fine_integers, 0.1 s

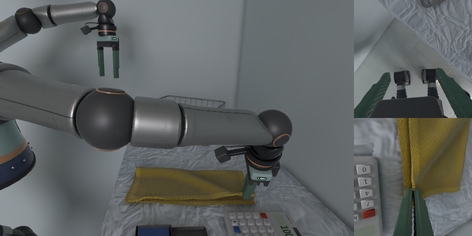R 445 -601 31, 37 29 -88, 72 51 47, 3. L 474 -5 271, 0 0 -100, 0 -100 0, 80. Camera -75 -805 361, 74 62 -26, 65 -76 3
44538,-60084,3085,13061,25475,6537,262,47396,-508,27144,31415,17,-10,8000

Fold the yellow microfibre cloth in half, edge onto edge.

44556,-60068,3122,13075,25469,6529,130,47398,-495,27147,31418,14,-8,8000
